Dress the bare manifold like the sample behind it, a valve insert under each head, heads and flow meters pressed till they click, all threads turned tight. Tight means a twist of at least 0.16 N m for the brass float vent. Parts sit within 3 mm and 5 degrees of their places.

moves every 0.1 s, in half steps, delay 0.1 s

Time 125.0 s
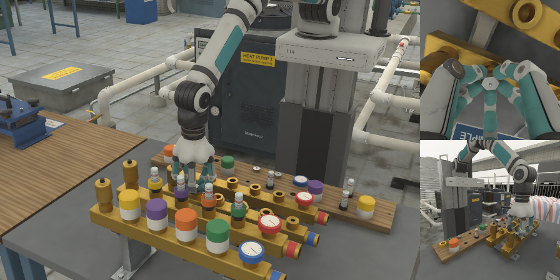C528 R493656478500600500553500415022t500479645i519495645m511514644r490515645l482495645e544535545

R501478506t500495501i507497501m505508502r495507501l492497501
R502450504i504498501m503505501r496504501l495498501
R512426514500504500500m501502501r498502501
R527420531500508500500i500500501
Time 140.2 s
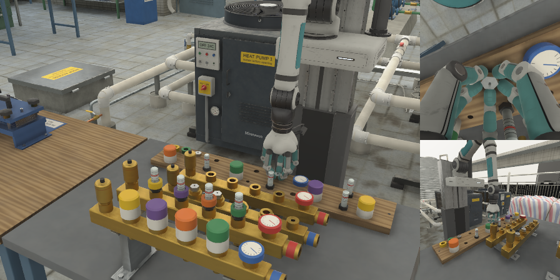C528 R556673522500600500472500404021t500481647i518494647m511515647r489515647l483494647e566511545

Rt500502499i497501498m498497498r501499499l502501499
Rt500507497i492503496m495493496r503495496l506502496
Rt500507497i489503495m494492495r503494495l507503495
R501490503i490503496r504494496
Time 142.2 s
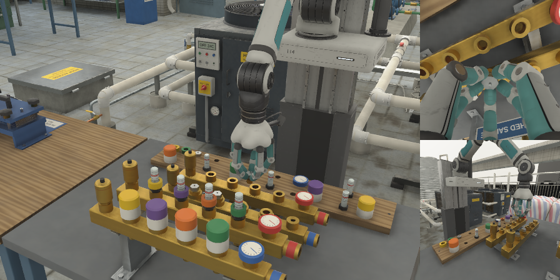C528 R527644470500600501472501404019t500483646i517494647m510515647r490514646l484495646e562518542

R471522453
R483516476i490504495
R493506493
hold
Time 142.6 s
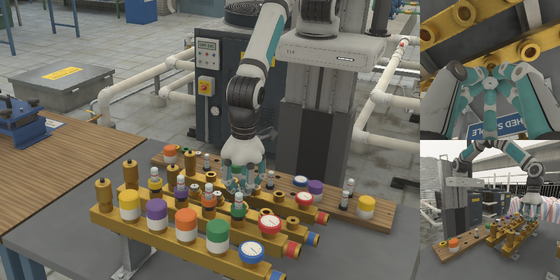C528 R523648462500600501472500404019t500483646i517495647m510515647r490514646l484495646e560527539

R501498503
hold
R499502502t499511495i483506490m491485491r509490493l513505493
R502512501t499518489i473509481m485477482r515481485l523508485
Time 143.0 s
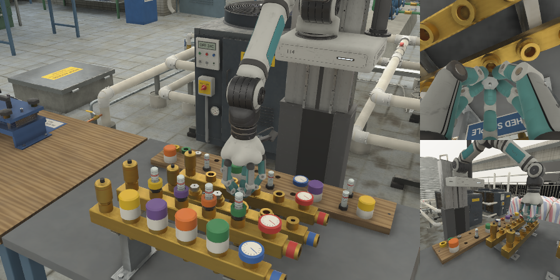C528 R523648462500600500472500404018t500483646i517495647m509515647r490514646l484495646e560527538

R502518501t499522486i468510475m482472476r518477479l528510479
R501516503t499522486
R501514503t499521486l527509480
R501514503t499521486r517478480
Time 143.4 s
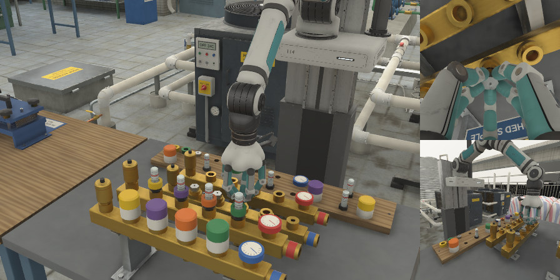C528 R523652462500600500472500404016t500484646i517495646m509514646r491513645l486496645e559530537

R499516502t499519488i471509479m484474479r515480484l523508484
R498524503t499520487i469510477m483473477r516479482l525509482
R499528504t499521486i468510475m483472476r517478481l526509481
R499534504i469510477m482473477r516477479l527509479
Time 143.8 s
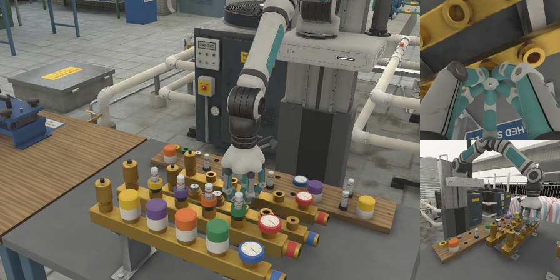C528 R523654462499600500472500404016t500484645i517495646m509514646r491513645l486496645e559532537

R499542504
R500544507
R500540507
R501540506
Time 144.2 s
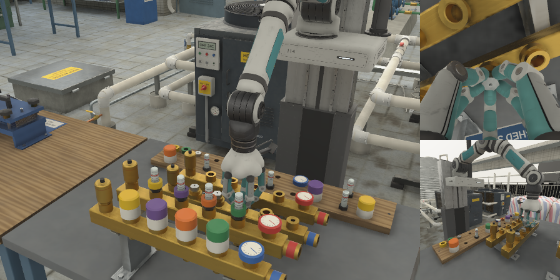C528 R523656462499600499472499404015t500484645i517495646m508514646r491512644l486495644e559534536

hold
R501540506
R501534506
R501524506
R499514504
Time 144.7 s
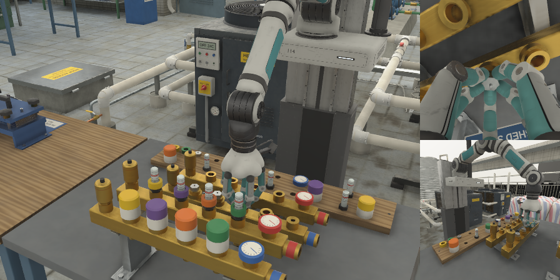C528 R523656462500600499472499404015t500484645i517495646m508514646r491512644l486495644e559534536

R499504504
R499500504
R501500503500500500500
hold
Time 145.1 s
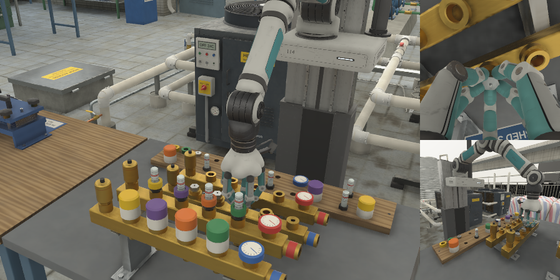C528 R523656462500600500472500404015t500484645i517494646m508514646r491512644l486495644e559533537

hold
R501496503
hold
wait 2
R499500504t500513493i480507488m489483488r510485490l517506490
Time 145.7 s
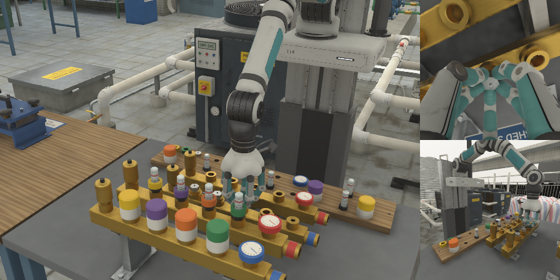C528 R523656462500600500472500404016t500484645i517494646m508514646r491512644l486495644e559532537

Rt500502499i496501499m498497499r502497499l503501499
Rt500499500i500499500m500501500r500501500l499500500
R501502503i500500499r500500499
Rt500500499i500500499m500500499r500500499l500500499
Rt500499499i500500499m501500499r500500499l500500499
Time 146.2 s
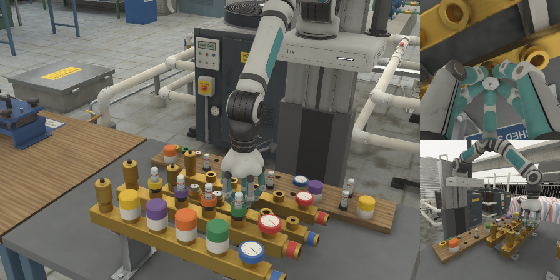C528 R523656462500600500472500404020t500482646i519494647m509516647r490514645l484495645e559533537

Rt500496499i503499499m503502499r498503499l497499499
R499496504t500491501i508498500m507507500r494508501l491497501
R501474503500496500500t500488501i511497500m510510500r490513502l485495502
R503448502500492500500t500491501i508497501m507507501r493509502l489497502
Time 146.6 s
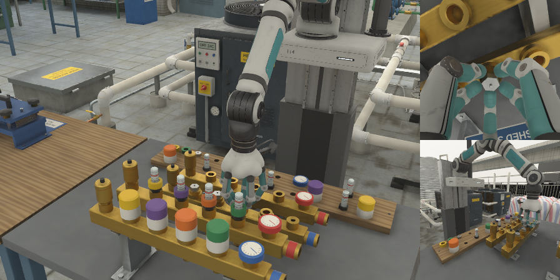C528 R523655462500600500473500404036t500474646i525492646m514522646r485521645l477492645e559531537

R520428506500488500500r497504501
R542420510500484500500
R567430512500480500500
R586450516500480500500
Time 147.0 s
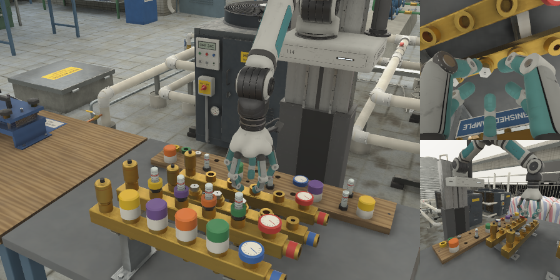C528 R532639463499600500484500401046t500469646i529490647m518525647r482525646l471491646e565518541

R600472518500482500500
R604486519501482498500
R605498517501482498500
R603504516501482498500
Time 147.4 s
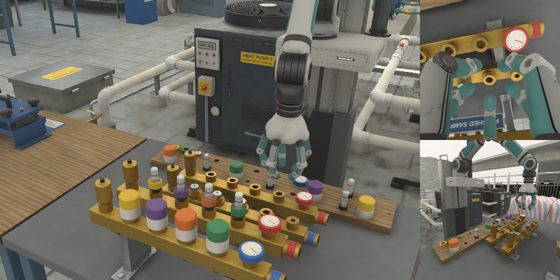C528 R554636467499600500498500400046t500469646i529490647m518525647r482525646l471491646e576508543

R602510518500482500500
R602516518498482499500
R603520520499482497500
R601524519501482498500
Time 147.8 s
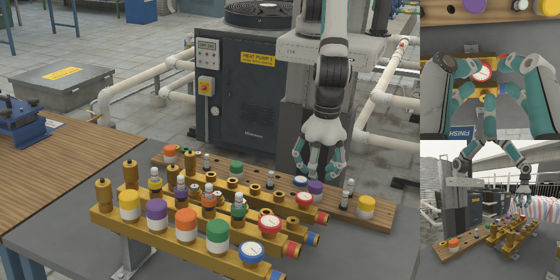C528 R577639470500600500512500401046t500469646i529490647m518525647r482525646l471491646e586505543

R601526516500482500500
R598530517500480500500
R592534518500480500500
R582534515499482497500
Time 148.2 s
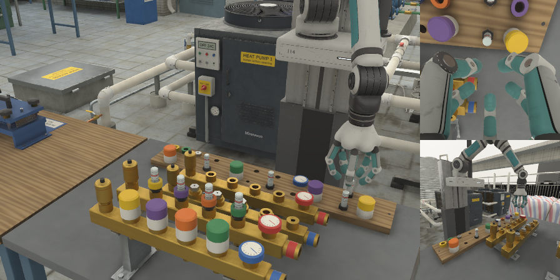C528 R598646473499600500526500403046t500469646i529490647m518525647r482525646l471491646e597507541

R561532511499486497500
R539526507500490500500
R518514505
R505502503
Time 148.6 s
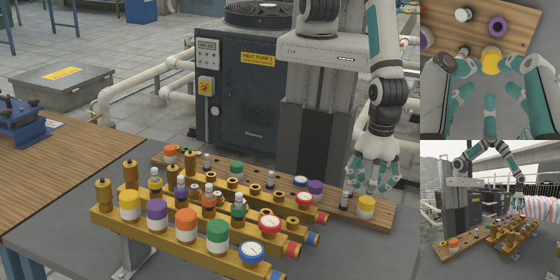C528 R608652474499600500533500406046t500469646i529490647m518525647r482525646l471491646e602510539

hold
hold
hold
R498520503t500498501i502500500m501502500r498502501l498499501
R498542503t500496501i504499500m502503500r498503501l496499501
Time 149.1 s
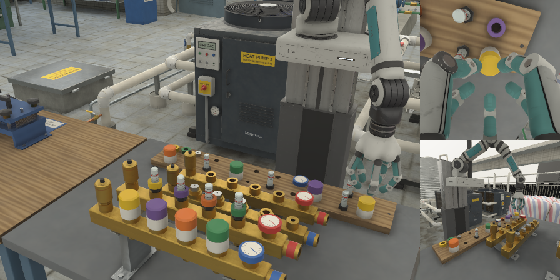C528 R608652474500600500533500406046t500469646i529490647m518525647r482525646l471491646e602511539

R499554502t500497500r498503500l497499500
R501554503498500499500t500498500l498499500
R499542504i501500500
R499522502
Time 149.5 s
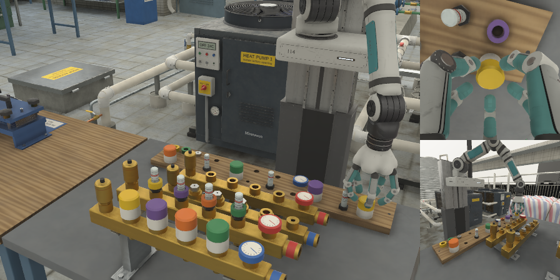C528 R608664475500600500533500406052t500466647i533489647m520528647r480528647l468490647e602519534

R499508502
hold
hold
hold
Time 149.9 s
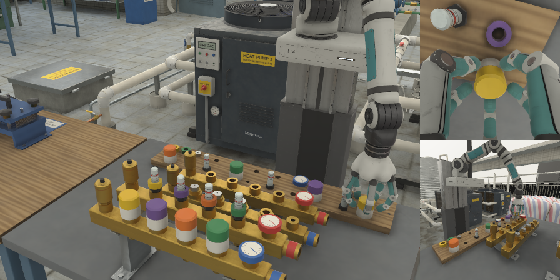C528 R608667474500600500533500406052t500466647i533489647m520528647r480528646l468489647e602520534

hold
Rt500502500i498501500m499498500r501499500l502501500
Rt500506500i495502500m497496500r503496500l505502500
Rm497496500
Rt500506500i495502500m497496500r503496500l505502500
Rt500506500i495502500m497495500r503496500l505502500
Rt500506500i495501500m497496500r503496500l505501500
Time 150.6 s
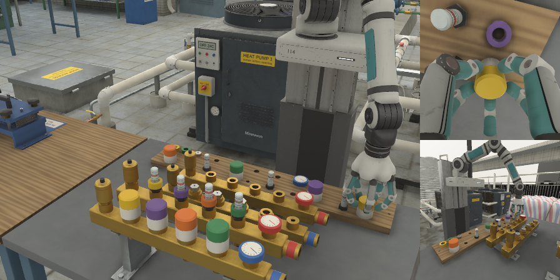C528 R608667475500600500533500406040t500473647i527492647m517523647r483523647l473492647e602520534

Rt500501500i494501500m500499500r503496500l505501500
Rt500505497i494502497m496495497r503496497l506502497
Rt500510495i486504493m491488493r508489494l513504493
Rt500516492i479507488m487482489r512483489l520506489
R501494503t500516492m487481488r512482489l521506488
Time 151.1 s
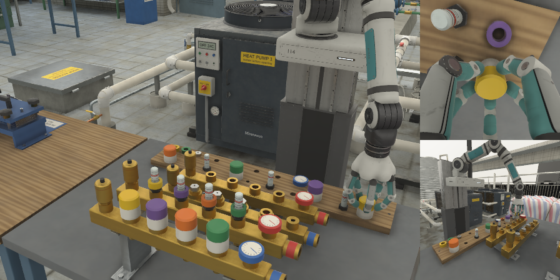C528 R608667475500600500533500406037t500475647i525492647m516522647r484522646l475492647e602520534

R498476503m487482489l520506489
R496456502
R489430502r512483490
R478414504m488482489
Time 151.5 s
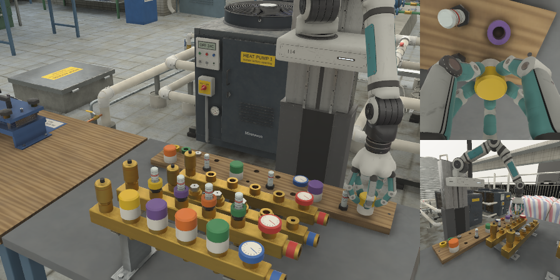C528 R607660475500600500533500406036t500475646i525492646m515522646r484522646l476492646e602514537

R459408506
R442412506
R426422505
R413436506
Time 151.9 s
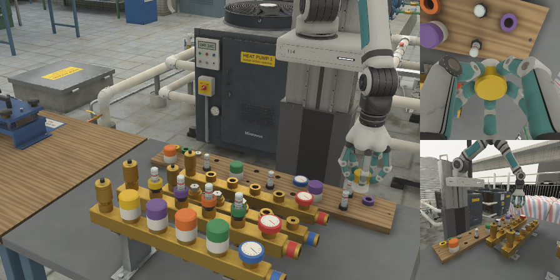C528 R598642475500600499533499406036t500475646i525492646m516522646r485522646l476492646e595502546

R403450506
R398460507
R393470506
R393478506
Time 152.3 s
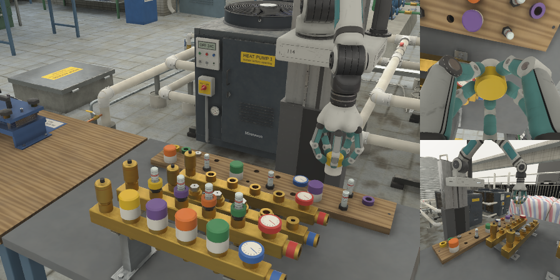C528 R577632476500600500533500406036t500475646i525492646m516522646r485522646l476492646e585498550

R393486506
R393492506
R391496507
R391502507
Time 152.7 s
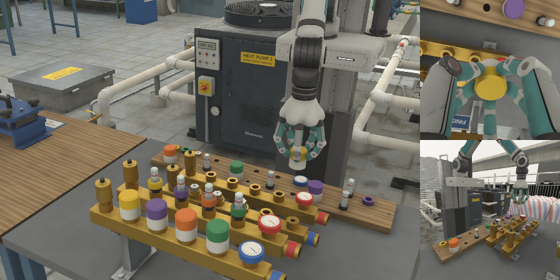C528 R553629477501600500533500406036t500475646i525492646m516522646r485522646l476492646e575500551

R392506508
R392508508
R392512508
R393514506
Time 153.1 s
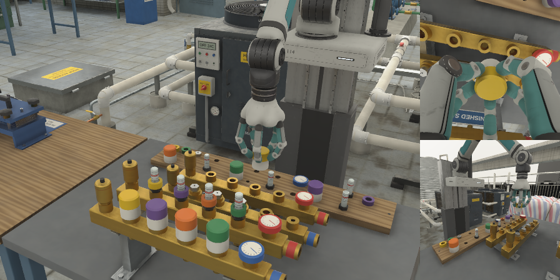C528 R530631478501600500533500406036t500475646i525492646m516522646r485522646l476492646e563506550

R393518506
R396522506
R401526506
R411526506
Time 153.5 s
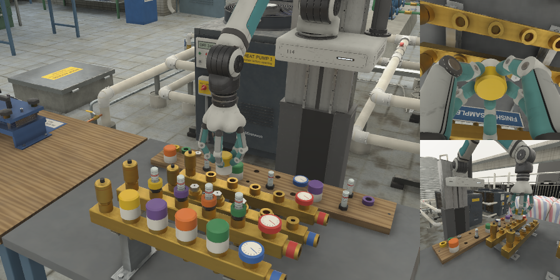C528 R507636478501600500533500406036t500475646i525492646m516522646r485522646l476492646e552517549

R432526506
R455522505
R479512502
hold
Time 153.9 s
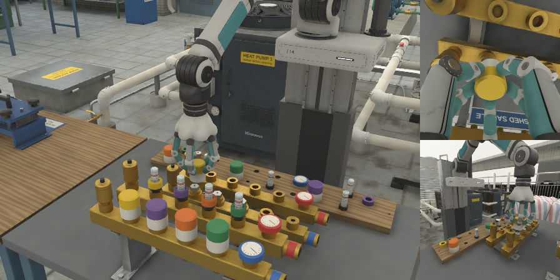C528 R493642479501600500533500406036t500475646i525492646m516522646r485522646l476492646e546525548

hold
hold
hold
hold
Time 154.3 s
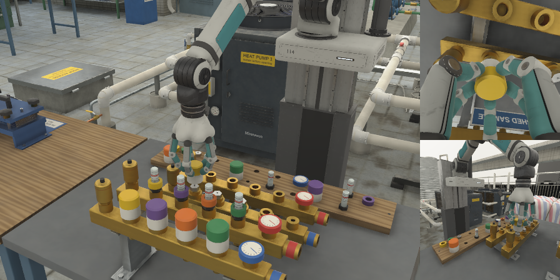C528 R493642479500600500533500406036t500475646i525492646m516522646r485522646l476492646e546525548

hold
R502496501
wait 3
R498508503t500522488i470509481m482474482r518475482l529510482
R498518503t500528483i464511473m478469474r522470474l536512474
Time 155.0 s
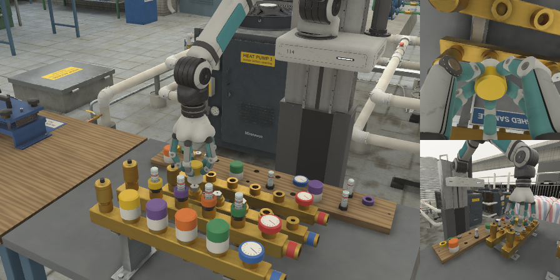C528 R493642479500600500533500406036t500475646i525492646m515522646r485521646l476493646e546525548

R498520503i463511473m478468474r522469474l536512473
R499514502
R501516503t500528482i464512473l537511473
R501520503
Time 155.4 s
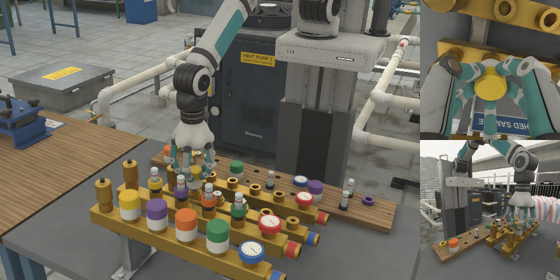C528 R493647479500600500533500406035t500476646i524492646m515521646r485521646l476493646e545528547

R501524503
R500522500
R501522503
R501528506
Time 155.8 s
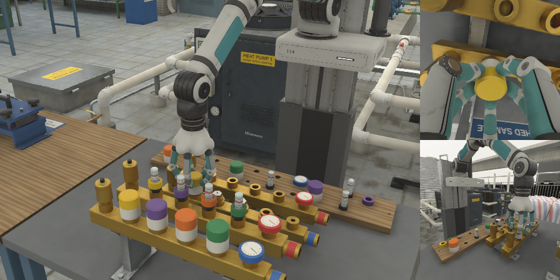C528 R493651479500600500533500406035t500476646i524493646m516521646r485522646l476493646e544531546

R502534504
R502536504m477469474
R501538506
hold
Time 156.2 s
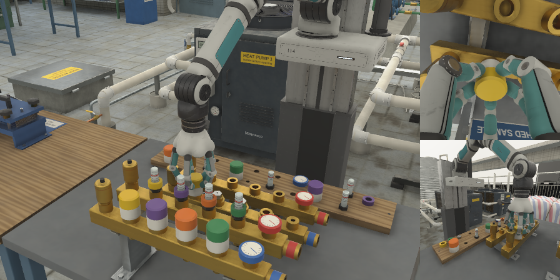C528 R493652479499600499533499406035t500476645i524493645m516521646r485522645l476494645e544532546

R501528506
R501518503
R501508503
R501500503
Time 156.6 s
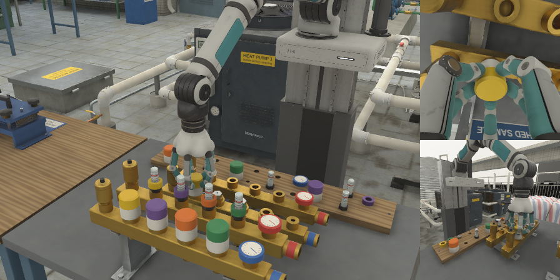C528 R493652479500600500533500406035t500476646i524493645m516521646r485522645l476494646e544532546

R501498503
hold
hold
R501496503
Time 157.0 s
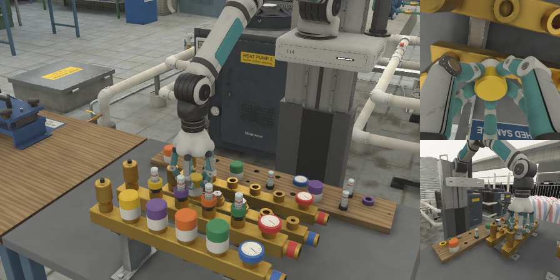C528 R493651479500600500533500406035t500476646i524493646m515521646r485522645l476494646e544531546

hold
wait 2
R501498503t500517491i476507486m485479486r514480487l524507486
R501500503500498500500t500503498i495501498m497496498r503496498l505501498
Rt500499500i500500501m500500501r500500501l500500501
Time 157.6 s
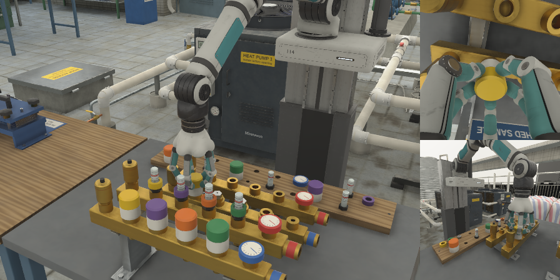C528 R493651479500600500533500406036t500475646i524492646m516521646r485522646l476493646e545531546

R501500503500500500500i501500500m500501500r500501500l499500500
Rt500500499
Rt500500499i500500499m500500499r500500499l500500499
Rt500497499i503499499m502502499r498503499l497499499
R501496503t500493501i506498500m504505500r495505500l493497500
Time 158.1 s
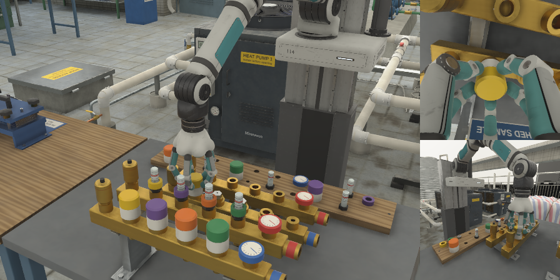C528 R493651479500600500534500406040t500473646i527492646m517523646r484524646l474493646e545531546

R501476503t500492501i507497500m505506500r495506500l492497500
R501450503t500495501i504498501m502503501r497503501l495498501
R509424504500502500500l499499500
R523412506
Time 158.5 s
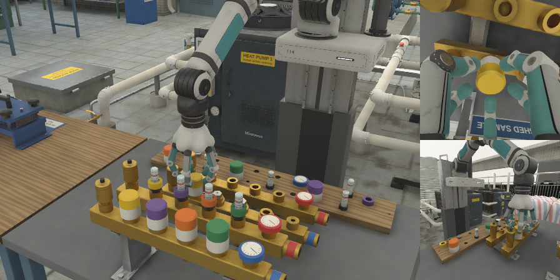C528 R493645479500600500533500406054t500466646i533489646m521528646r479529646l467490646e546524548

R546416510500504500500r500499500
R567430515500506500500
R585454518501506498500
R596476520501506498500
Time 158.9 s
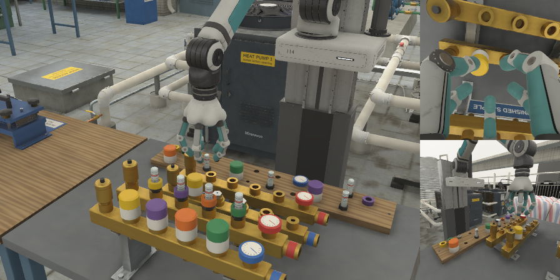C528 R505628481499600499530500405054t500465646i533489647m520528647r479528646l467490646e555509553

R601494519500506500500
R603504520500506500500
R600514521501506498500
R597522521501506498500
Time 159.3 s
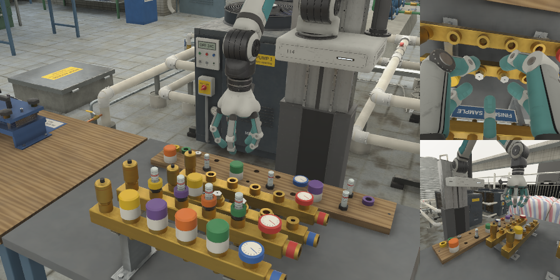C528 R527628485499600500526500403053t500465646i533489647m520528647r479528646l467490646e566500555

R597528521501506498500
R596530520498506499500
R594534519498506499500
R593538521501506498500
